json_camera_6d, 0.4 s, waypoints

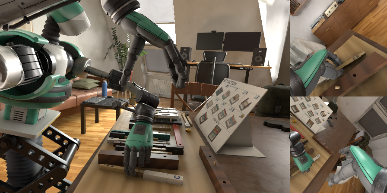R 13 -34 411, -4 98 20, 99 2 13, 96, tips 15 -12 123, 21 106 124, 4 106 125, -13 107 122, -28 104 102. L -38 215 564, -7 99 15, 18 -13 97, 10, tips 15 -34 125, 24 -59 126, 6 -60 125, -10 -40 66, -22 -39 60. Base. Camera 352, 5 -98 -20
{"right": {"position": [0.013, -0.034, 0.411], "rotation": [-0.120, -0.208, 0.971, 0.992, 0.018, 0.126], "gripper": 0.096, "thumb": [0.015, -0.012, 0.123], "index": [0.021, 0.106, 0.124], "middle": [0.004, 0.106, 0.125], "ring": [-0.013, 0.107, 0.122], "little": [-0.028, 0.104, 0.102]}, "left": {"position": [-0.038, 0.215, 0.564], "rotation": [-0.981, -0.091, 0.170, 0.181, -0.132, 0.975], "gripper": 0.010, "thumb": [0.015, -0.034, 0.125], "index": [0.024, -0.059, 0.126], "middle": [0.006, -0.060, 0.125], "ring": [-0.010, -0.040, 0.066], "little": [-0.022, -0.039, 0.060]}, "base": [0.000, 0.000, 0.000]}

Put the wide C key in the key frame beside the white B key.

{"right": {"position": [0.013, -0.034, 0.411], "rotation": [-0.120, -0.208, 0.971, 0.992, 0.018, 0.126], "gripper": 0.096, "thumb": [0.015, -0.012, 0.123], "index": [0.021, 0.106, 0.124], "middle": [0.004, 0.106, 0.125], "ring": [-0.013, 0.107, 0.122], "little": [-0.028, 0.104, 0.102]}, "left": {"position": [-0.038, 0.215, 0.564], "rotation": [-0.981, -0.091, 0.170, 0.181, -0.132, 0.975], "gripper": 0.000, "thumb": [0.016, -0.044, 0.121], "index": [0.023, -0.053, 0.124], "middle": [0.007, -0.056, 0.124], "ring": [-0.010, -0.040, 0.063], "little": [-0.021, -0.039, 0.057]}, "base": [0.000, 0.000, 0.000]}
